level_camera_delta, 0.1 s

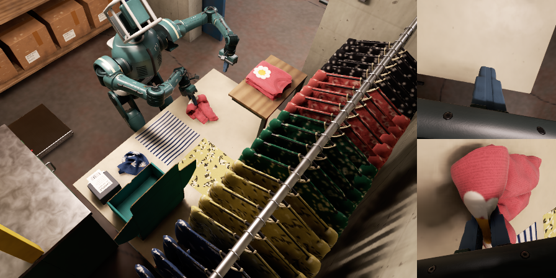R -45 1444 1180, 39 86 -33, 64 -51 -57, 11. L 140 1358 1375, -12 98 -13, -75 0 66, 0. Base. Camera 1501, 2 84 54, 100 -3 0

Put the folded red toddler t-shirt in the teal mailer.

R488512510497500496495 L500500500 B500500500
